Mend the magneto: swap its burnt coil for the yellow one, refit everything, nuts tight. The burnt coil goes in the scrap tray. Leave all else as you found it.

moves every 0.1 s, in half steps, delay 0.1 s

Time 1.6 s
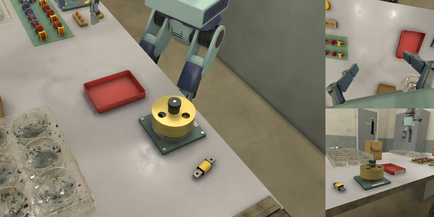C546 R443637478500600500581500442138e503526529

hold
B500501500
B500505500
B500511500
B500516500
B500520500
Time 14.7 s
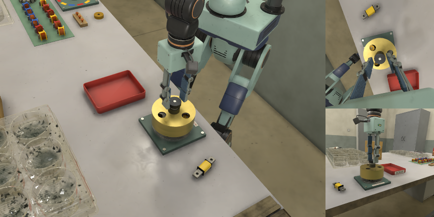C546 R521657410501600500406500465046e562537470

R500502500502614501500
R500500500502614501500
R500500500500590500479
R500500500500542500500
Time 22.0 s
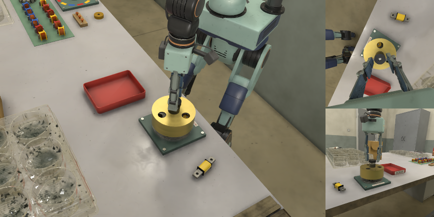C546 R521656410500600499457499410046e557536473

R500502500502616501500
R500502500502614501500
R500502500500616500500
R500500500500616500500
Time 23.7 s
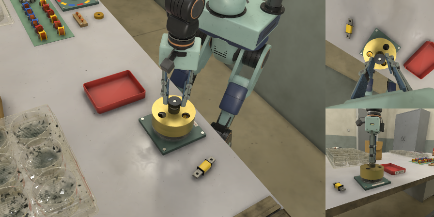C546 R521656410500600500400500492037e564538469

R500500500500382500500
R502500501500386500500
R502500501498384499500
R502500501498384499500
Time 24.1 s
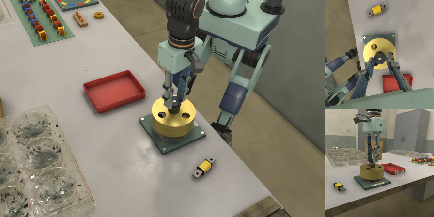C546 R521656410500600500442500418037e558536472

R502500501500382500500
R502500501500384500500
R502500501498384499500
R502500501501384498500
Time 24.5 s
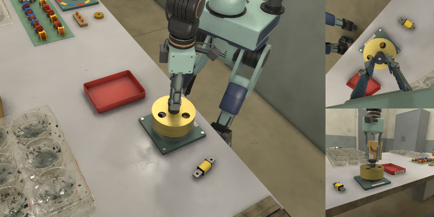C546 R521656410499600500527500404037e552536475

R502500501501384498500
R502500501501384498500
R501500502501384498500
R501500502501384498500
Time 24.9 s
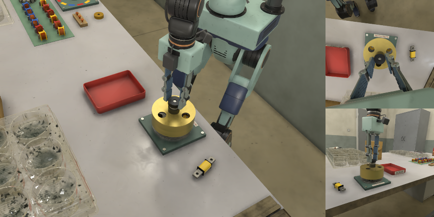C546 R521656410500600500591500458037e546536477

R501500502500382500500
R501500502501384498500
R501500502502386499500
R501500502502386501500
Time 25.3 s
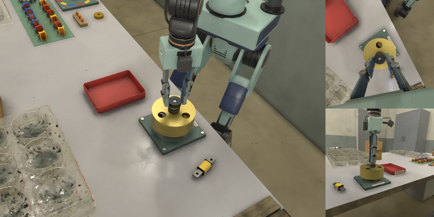C546 R521656410500600500590500543037e541536480

R501500502501384498500
R499500502501382498500
R499500502500384500500
R499500502502384501500
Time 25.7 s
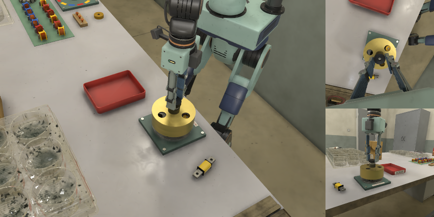C546 R521656410500600499524501597037e535537482

R500500500502386501500
R500500500502384499500
R500500500502384499500
R500500500502384501500
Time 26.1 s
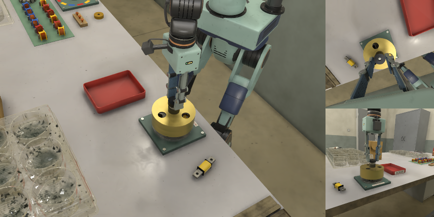C546 R521656410500600500450500587037e530539484

R500500500500384500500
R500500500500394500500
R500500500500432500500
hold
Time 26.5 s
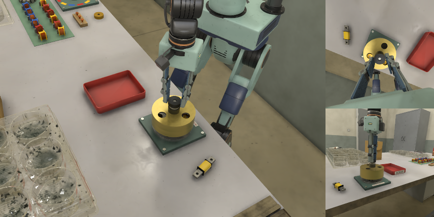C546 R521656410500600499403500525037e522542486

hold
hold
R500500500500500500510
R500500500500500500509
hold
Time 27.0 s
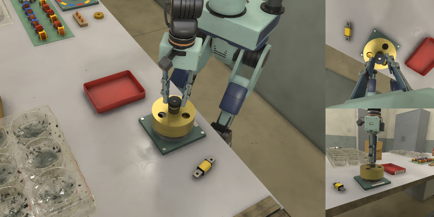C546 R521656410500600499402500521038e521542487

hold
R502500501502526501500
R502498501500572500500
R500498500500606500500
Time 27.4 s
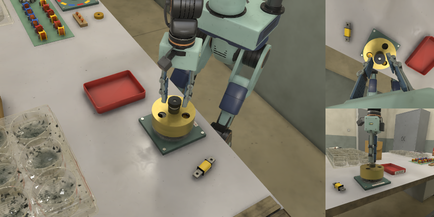C546 R521656410500600500404500528046e522542486

R500498500500616500500
R501500498500616500500
R500500500499616502500
R499500502499616502500
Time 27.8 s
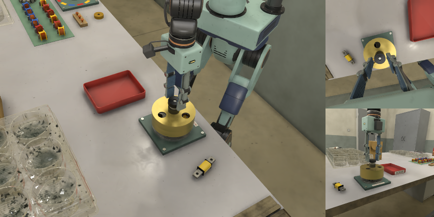C546 R521656410500600500465500594046e531538484

R500500500500616500500
R500500500500614500500
R498500499500616500500
R500498500500618500500
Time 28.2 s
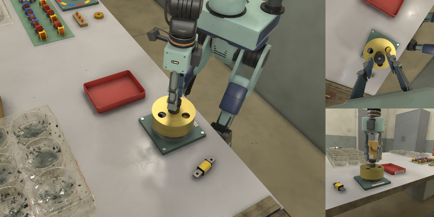C546 R521656410500600500539500592046e536537482

R500498500500618500500
R500500500500616500500
R500502500500614500500
R500500500500616500500
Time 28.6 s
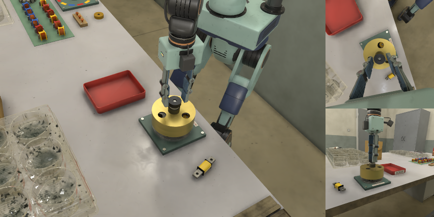C546 R521655410500600500596500528046e542536480

R500500500500616500500
R500500500500616500500
R500500500500616500500
R500500500500616500500
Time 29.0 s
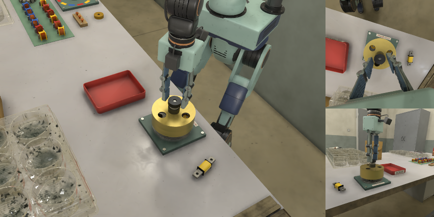C546 R521656410500600500576499435046e549535477

R500500500500616500500
R500500500502614501500
R500500500502614501500
R500500500500616500500
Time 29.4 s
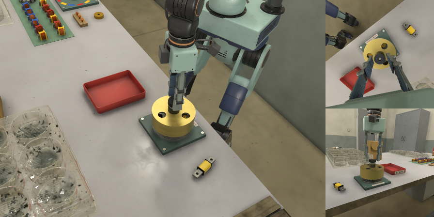C546 R521655410500600500500500400046e554536474

R500502500500616500500
R500502500500616500500
R500502500500616500500
R500500500500616500500
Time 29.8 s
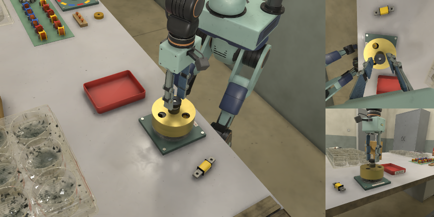C546 R521656410500600500423500436046e560537471

R500500500500614500500
R500502500502614501500
R501502502502616501500
R500500500500590500479
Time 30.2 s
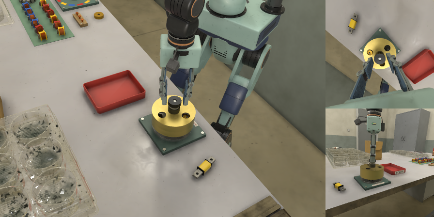C546 R521656410501600500402501519046e566539468

R500500500500542500500
hold
hold
hold
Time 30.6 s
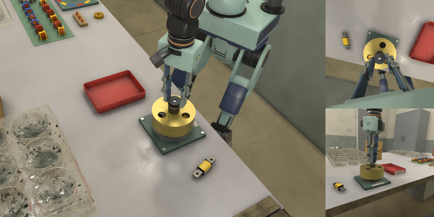C546 R521656410501600500412501547036e568539468

hold
hold
hold
R500500500499452502500
R500500500499402502500
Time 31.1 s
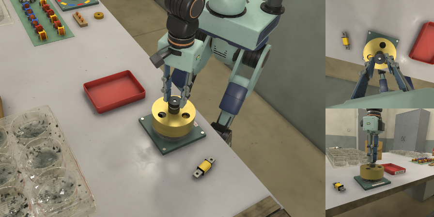C546 R521656410501600500412501547036e568539468

R500500500500386500500
R500500500500382500500
R500500500500384500500
R502500501500384500500
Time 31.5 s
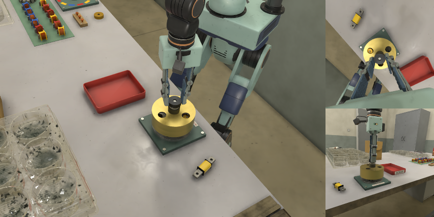C546 R521656410500600500409500460036e560537471

R502500501500384500500
R502500501500384500500
R502500501500384500500
R502500501500384500500
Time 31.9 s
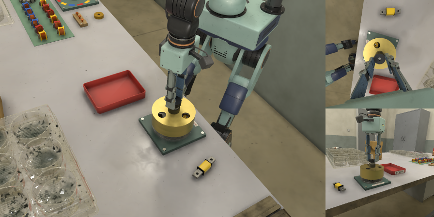C546 R520656410500600500462500407036e556536473

R502500501501384498500
R502500501501384498500
R502500501501384498500
R501500502501384498500
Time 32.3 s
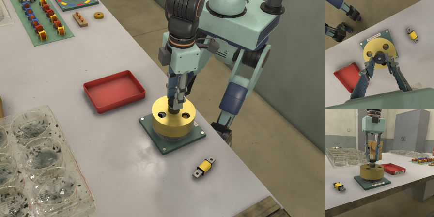C546 R521656410499600500556500417036e549535476

R501500502501382498500
R501500502501384498500
R501500502501386498500
R501500502502384501500
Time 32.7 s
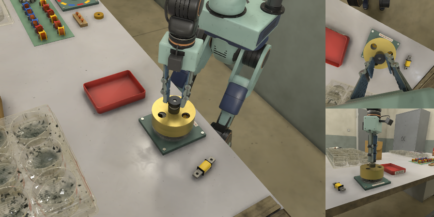C546 R521656409500600499598500479036e545535478

R501500502502384501500
R501498502502386499500
R499498502501386498500
R499498502500384500500
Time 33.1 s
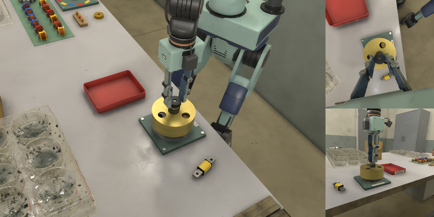C546 R521656409500600500572500570036e538536481

R499498502502382501500
R499498502502382501500
R499498502501384498500
R499498502502386499500
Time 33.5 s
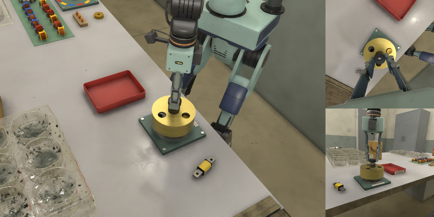C546 R521655410500600499502501600036e533537483

R499498502502384501500
R500500500500384500500
R500500500501384498500
R500496500501392498500
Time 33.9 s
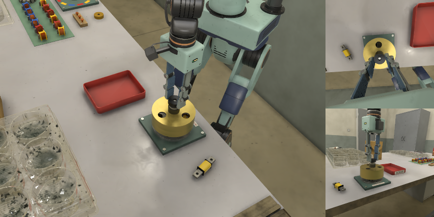C546 R521655410500600500419500558036e524541486

R500496500500432500500
hold
R502500499500496500500
hold
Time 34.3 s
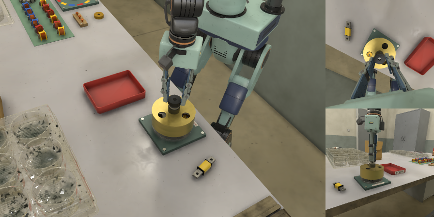C546 R521655410500600500402500521036e522542487

hold
R496474501500518500500
R485452502500540500500
R453456506500566500500
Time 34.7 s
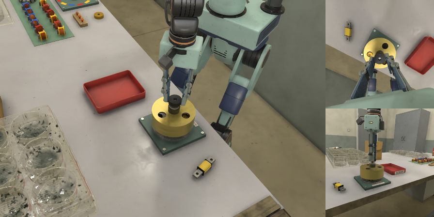C546 R520651410500600500404500529036e524540488

R420482506500586500500
R405514508500590500500
R407540508500588500500
R412560505499586502500
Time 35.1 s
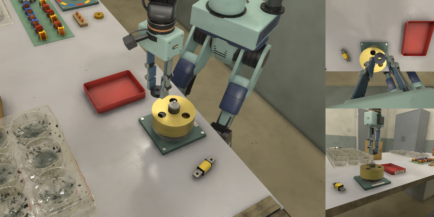C546 R504650411501600500440500580036e521542487

R415570507499584502500
R424576507499586502500
R432580505499586502500
R456584503499582502500
